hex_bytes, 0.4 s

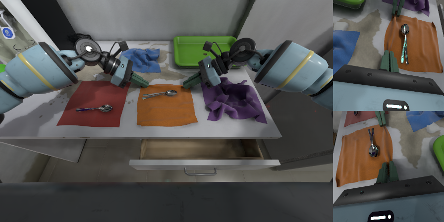R 83 355 357, -76 65 -1, -1 1 100, 8. L -88 354 359, 76 65 0, 1 0 -100, 2. Base. Head 0 57. Camera 495, 0 84 54, 100 0 0

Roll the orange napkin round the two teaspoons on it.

8467CC7B979B7FF786EF284582B7C9863801878F72800800800800800
